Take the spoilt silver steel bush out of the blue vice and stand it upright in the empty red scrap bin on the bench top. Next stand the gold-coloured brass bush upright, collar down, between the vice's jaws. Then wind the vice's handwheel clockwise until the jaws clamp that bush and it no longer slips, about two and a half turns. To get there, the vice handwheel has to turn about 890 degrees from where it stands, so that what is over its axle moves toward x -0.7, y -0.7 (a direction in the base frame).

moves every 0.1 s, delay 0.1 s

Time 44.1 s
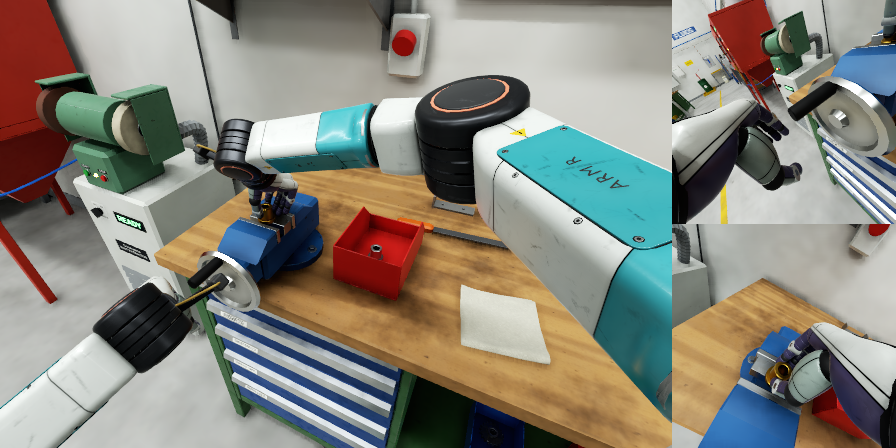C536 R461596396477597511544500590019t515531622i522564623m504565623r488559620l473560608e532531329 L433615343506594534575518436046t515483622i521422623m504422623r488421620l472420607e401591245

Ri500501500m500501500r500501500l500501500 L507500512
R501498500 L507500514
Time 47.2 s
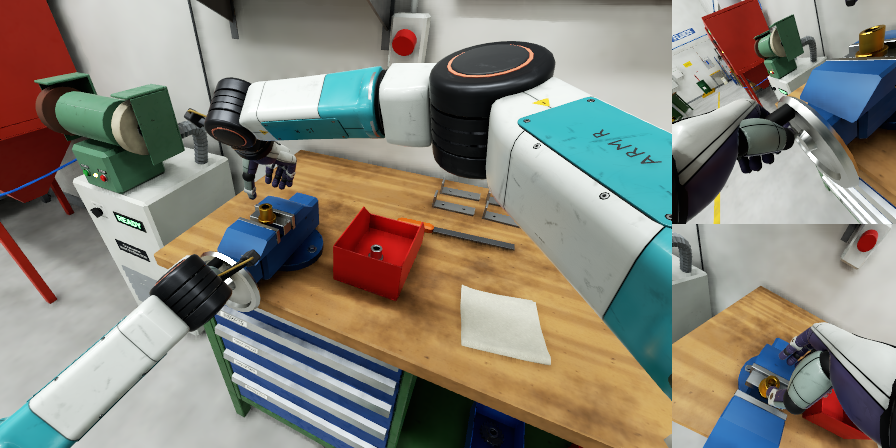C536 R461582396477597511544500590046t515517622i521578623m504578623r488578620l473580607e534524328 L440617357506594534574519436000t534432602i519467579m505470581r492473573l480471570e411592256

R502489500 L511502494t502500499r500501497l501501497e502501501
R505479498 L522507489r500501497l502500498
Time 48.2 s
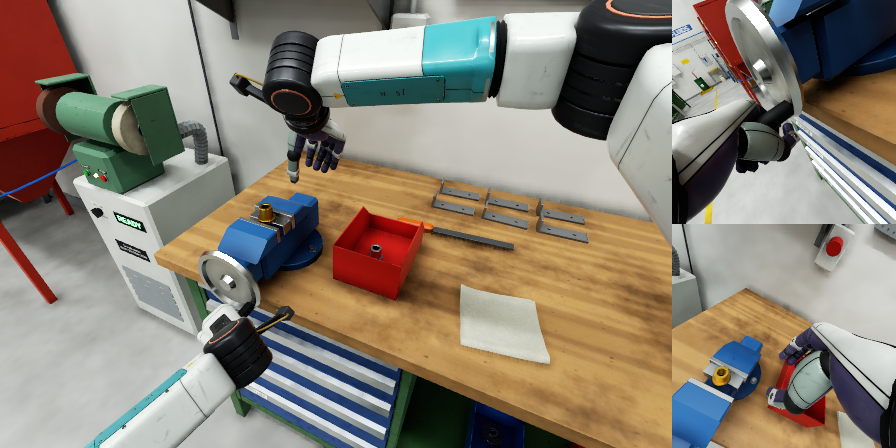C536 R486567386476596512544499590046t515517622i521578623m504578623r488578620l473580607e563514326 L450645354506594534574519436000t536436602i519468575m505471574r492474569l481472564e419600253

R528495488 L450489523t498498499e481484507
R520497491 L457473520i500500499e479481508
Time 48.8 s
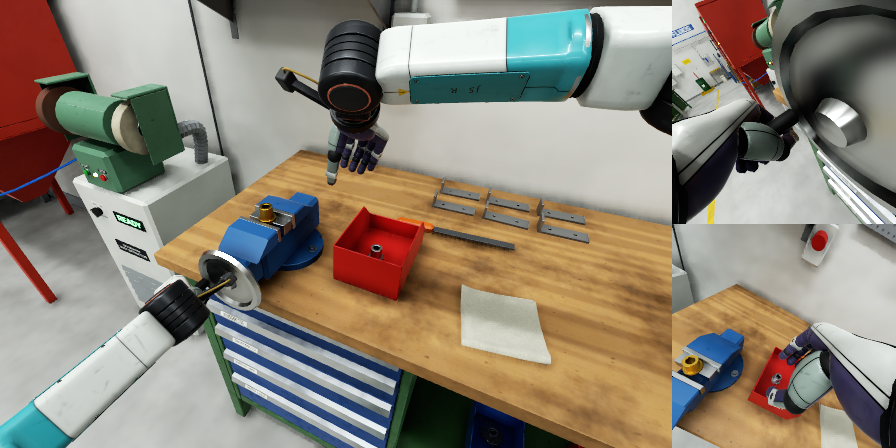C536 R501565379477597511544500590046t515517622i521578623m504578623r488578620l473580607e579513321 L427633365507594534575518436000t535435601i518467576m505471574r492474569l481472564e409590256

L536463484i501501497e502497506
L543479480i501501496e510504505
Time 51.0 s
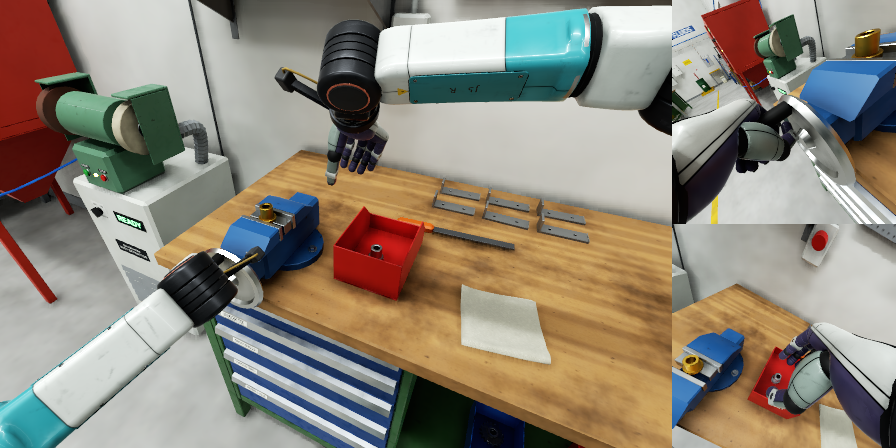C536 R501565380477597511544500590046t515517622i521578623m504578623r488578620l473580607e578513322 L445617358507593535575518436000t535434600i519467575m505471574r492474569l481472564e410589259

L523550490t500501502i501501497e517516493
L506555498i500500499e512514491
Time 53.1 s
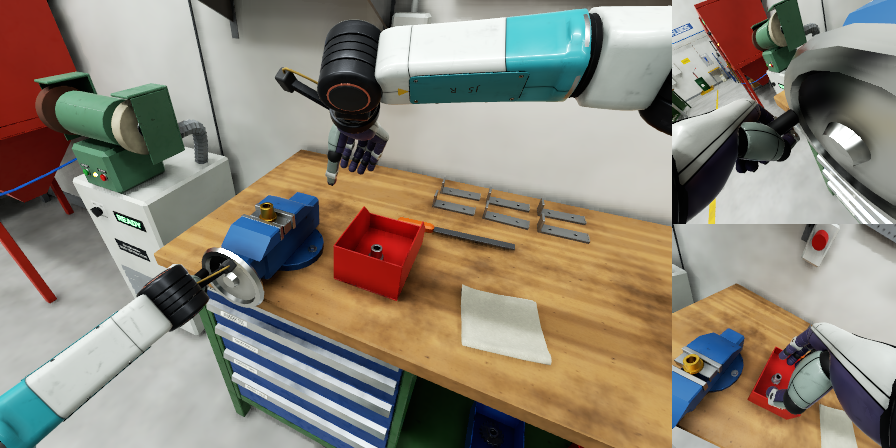C536 R501565379477597511544500590046t515517622i521578623m504578623r488578620l473580607e579513321 L428630366507594533575517436000t536436601i519466579m505471574r492474569l481472564e407586259

Li501502490m501500499
L507486499i501503489m501500498
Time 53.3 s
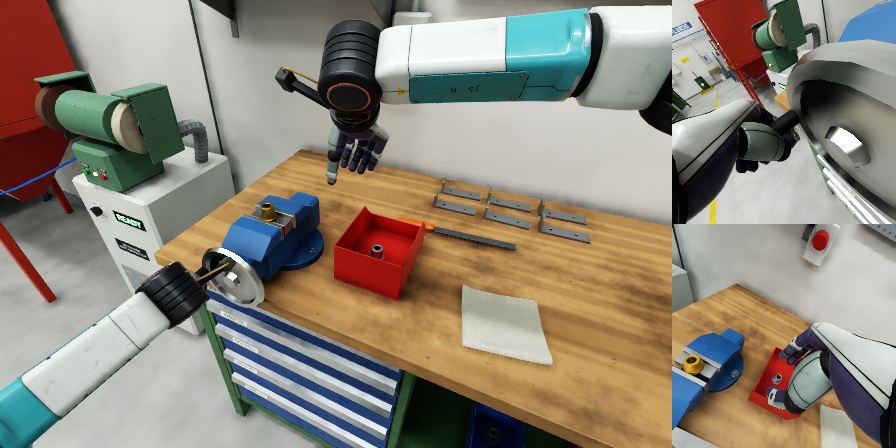C536 R501565379477597511544500590046t515517622i521578623m504578623r488578620l473580607e579513321 L428629366507594533575517436000t536436601i519466580m505471575r492474569l481472564e407586258

Li500503488
L508487499i500504488
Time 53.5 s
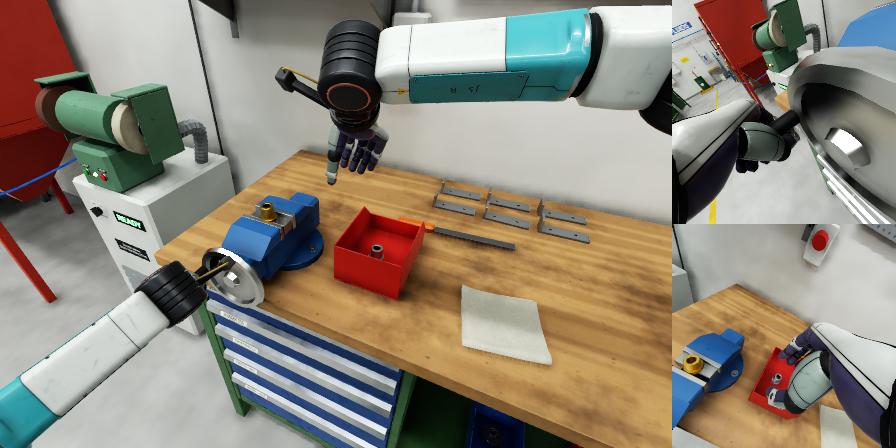C536 R501565379477597511544500590046t515517622i521578623m504578623r488578620l473580607e579513321 L428629366507594533575517436000t536436601i520466580m506471575r492474569l481472564e406586259

L508486498i500504487
L509485498i500504486
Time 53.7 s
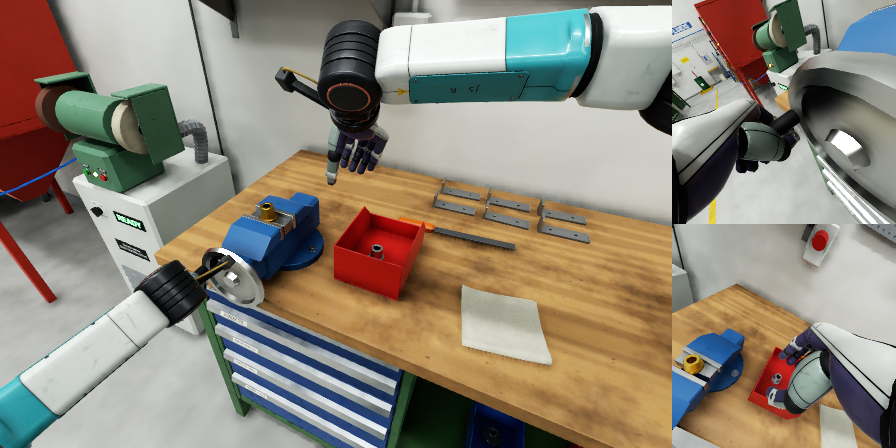C536 R501565379477597511544500590046t515517622i521578623m504578623r488578620l473580607e579513321 L428628366507594533575517436000t536436601i519466580m506471575r492474569l481472564e406585259

L510485497m500500498
L511485497i500504485
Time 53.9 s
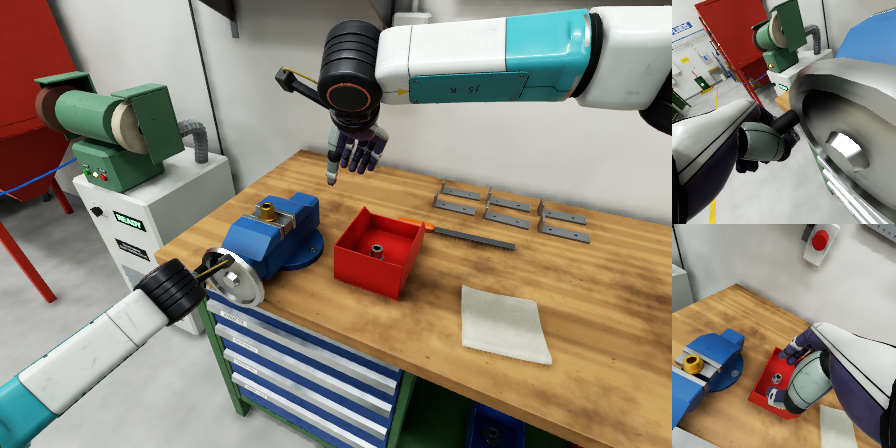C536 R501565379477597511544500590046t515517622i521578623m504578623r488578620l473580607e579513321 L428628366507594533575517436000t536436601i519466579m506471575r492474569l481472564e406585259

L510484497i500503484
L510483497i500503484
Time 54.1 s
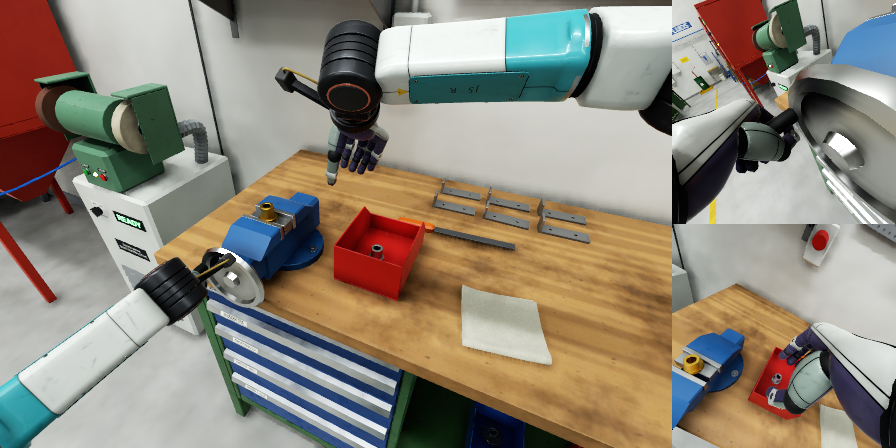C536 R501565379477597511544500590046t515517622i521578623m504578623r488578620l473580607e579513321 L429627365508594533575517436000t536436601i519467578m506471573r492474569l481472564e406585259

L511483497i501503483m499501499
L512483497i501503483m500501500
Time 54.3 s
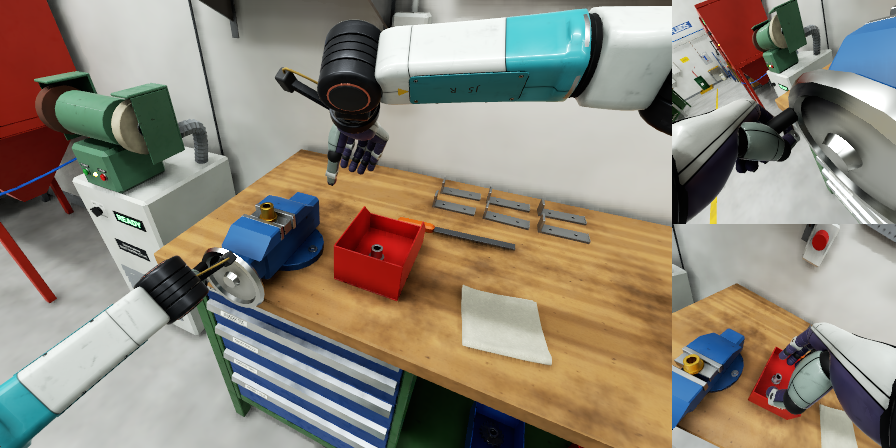C536 R501565379477597511544500590046t515517622i521578623m504578623r488578620l473580607e579513321 L429626365508594533575516436000t536436601i519466577m506471573r492474569l481472564e406585259

L513483496i501503482m500500501
L514482496
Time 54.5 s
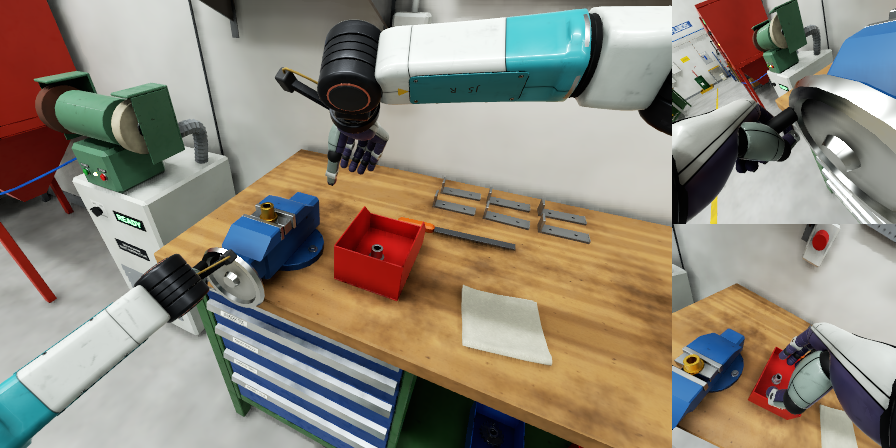C536 R501565379477597511544500590046t515517622i521578623m504578623r488578620l473580607e579513321 L429625365508594533575516436000t536436601i519466577m505472573r492474569l481472564e406585259

L513482496i500504482
L509481497i500503482
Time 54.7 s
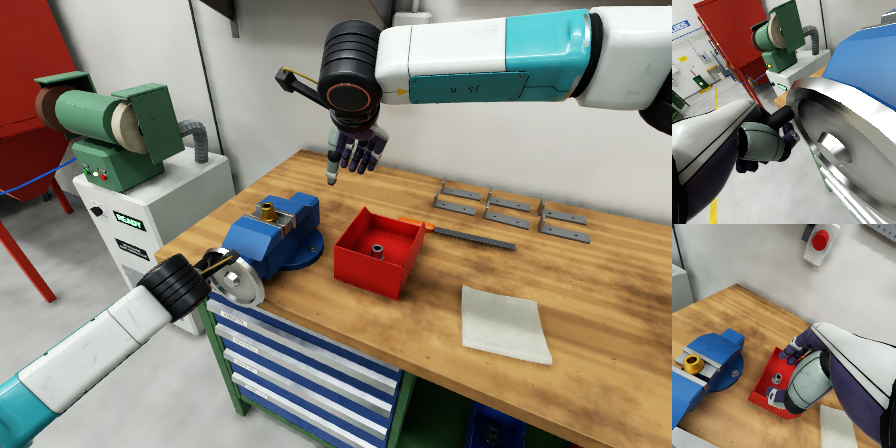C536 R501565379477597511544500590046t515517622i521578623m504578623r488578620l473580607e579513321 L431625364508594533575516436000t536436601i519468575m506471573r492474569l481472564e407585259

L511481497
L512482496
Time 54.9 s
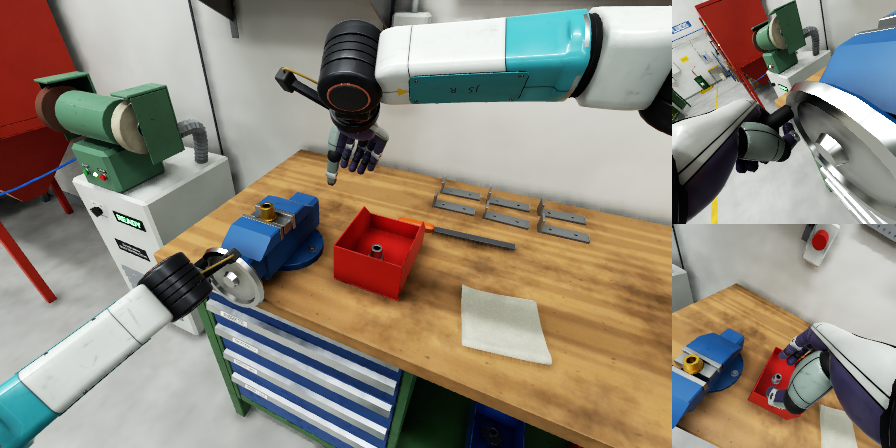C536 R501565379477597511544500590046t515517622i521578623m504578623r488578620l473580607e579513321 L432624364508594533575516436000t536436602i519468574m506471574r492474569l481472564e407585259

L514482495t500500499
L515482495
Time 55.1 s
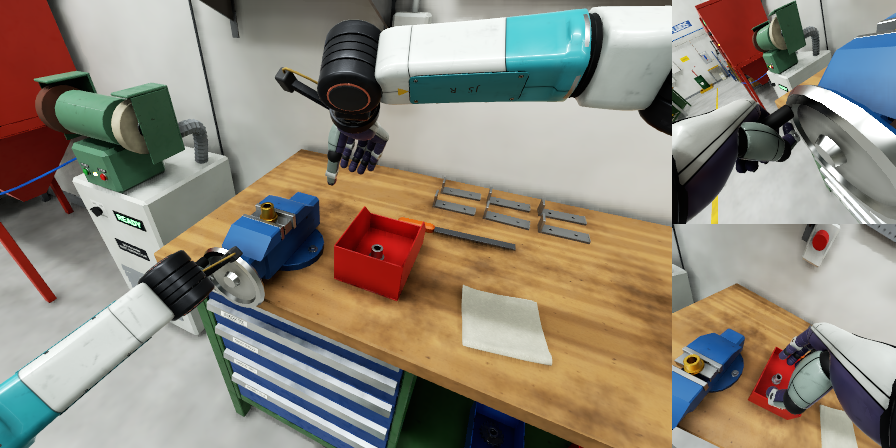C536 R501565379477597511544500590046t515517622i521578623m504578623r488578620l473580607e579513321 L432623364508594533575516436000t536436602i519468574m506471574r492474569l481472564e407585259

L516483494
L517483494
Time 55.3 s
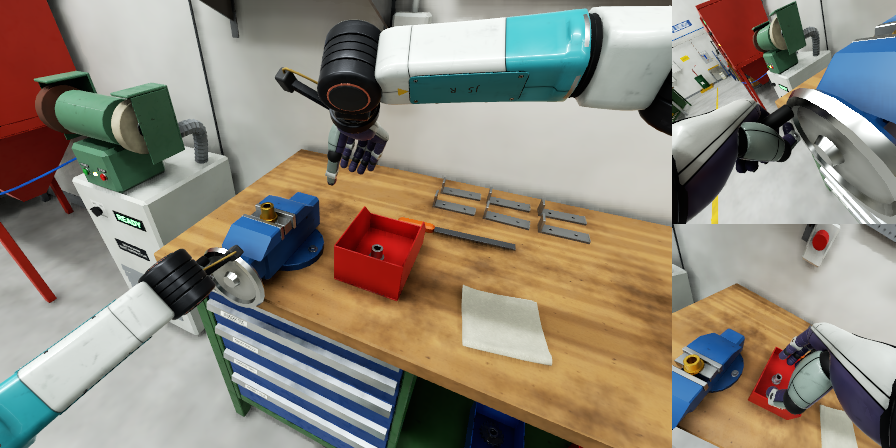C536 R501565379477597511544500590046t515517622i521578623m504578623r488578620l473580607e579513320 L433622363508594532576515436000t537437601i519468574m506471574r492474569l481472564e407585259

L518484493i500503482
L520485493
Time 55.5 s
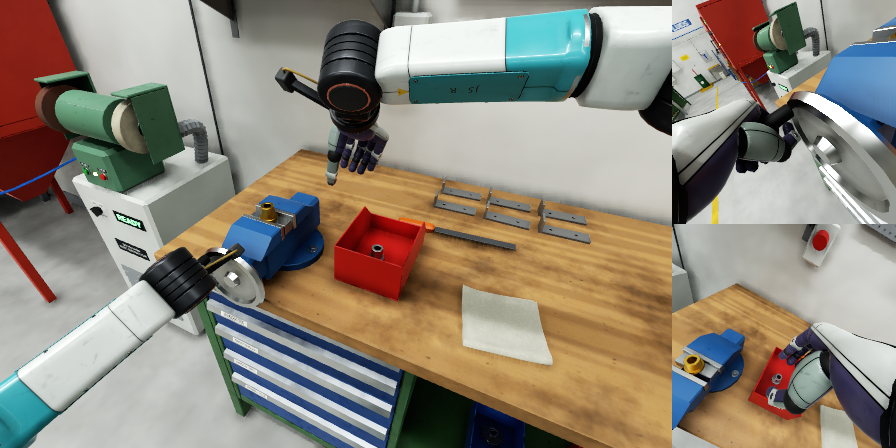C536 R501565379477597511544500590046t515517622i521578623m504578623r488578620l473580607e579513320 L434621363508594532576515437000t537437601i519468574m506471574r492474569l481472564e407585259

L521486492
L522487492i500503481
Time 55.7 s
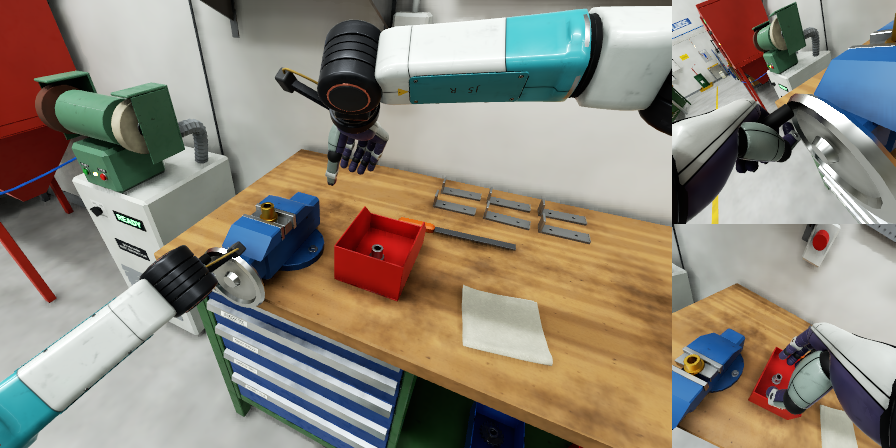C536 R501565379477597511544500590046t515517622i521578623m504578623r488578620l473580607e579513320 L435620362509594532576515437000t537437601i519468574m506471574r492474569l481472564e407585259

L524489491
L525490491
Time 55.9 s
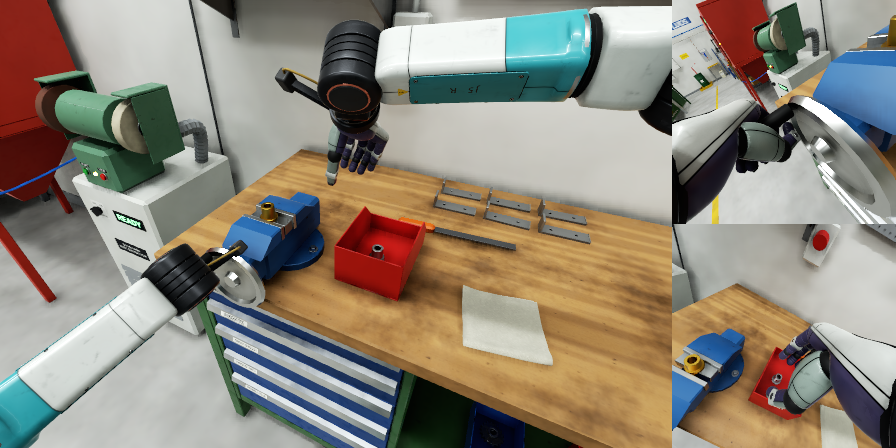C536 R501565379477597511544500590046t515517622i521578623m504578623r488578620l473580607e579513320 L436619362509594532576514437000t537437601i519468574m506471574r492474569l481472564e408585259

L526492490i499503482
L527493489
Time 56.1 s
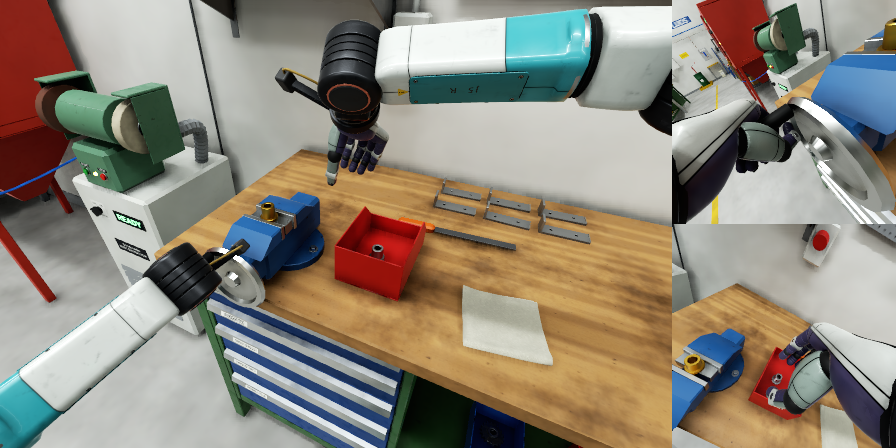C536 R501565379477597511544500590046t515517622i521578623m504578623r488578620l473580607e579513321 L437618361509594532576514437000t537437601i520468573m506471574r492474569l481472564e408585259

L529495489
L530497488e507503503
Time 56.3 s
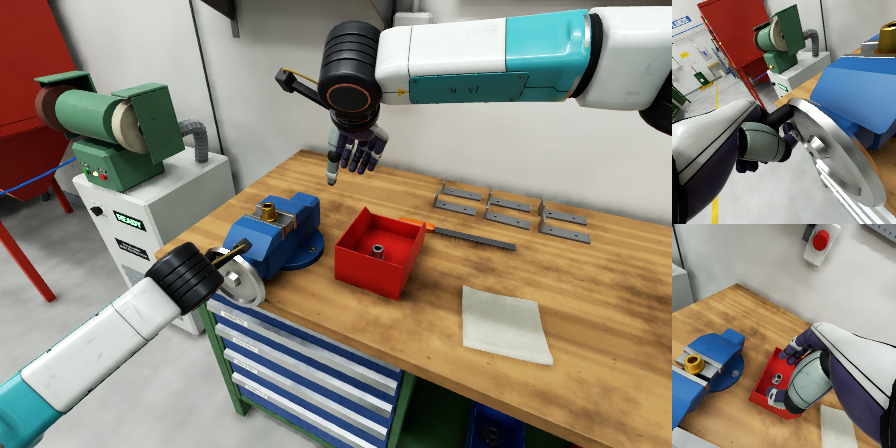C536 R501565379477597511544500590046t515517622i521578623m504578623r488578620l473580607e579513320 L438618361510594532576514437000t537437601i519468573m506471574r492474569l481472564e409586259

L531499488t500500501
L532502488i499504483
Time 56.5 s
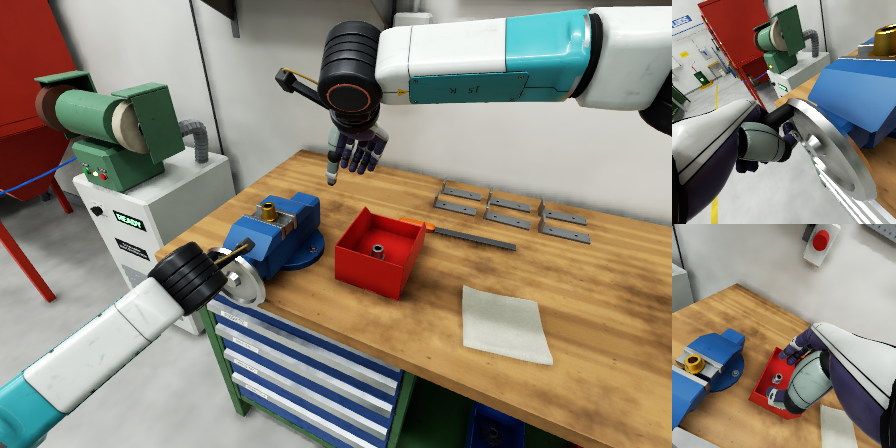C536 R501565379477597511544500590046t515517622i521578623m504578623r488578620l473580607e579513321 L440617360510594533577514437000t537437601i519468573m506471574r492474569l481472564e409585260

L532504487
L533507487
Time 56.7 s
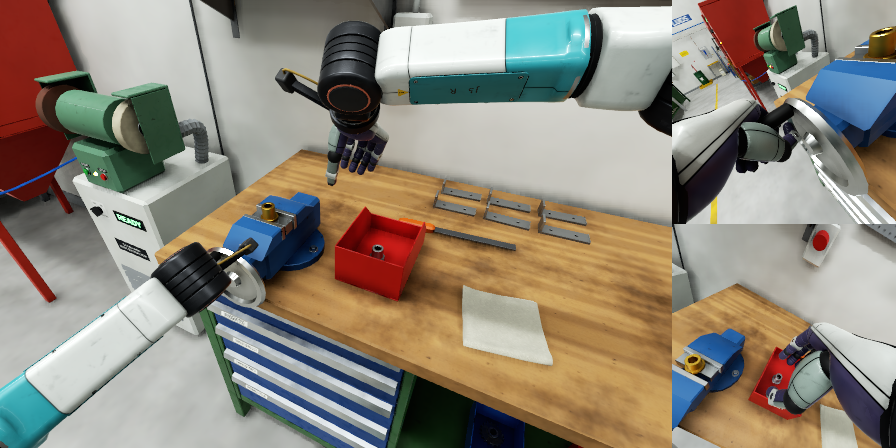C536 R501565379477597511544500590046t515517622i521578623m504578623r488578620l473580607e579513321 L441617360510594533577514438000t537437602i519468572m506471574r492474569l481472564e409586260

L533509487
L533510487t499499500i500504485
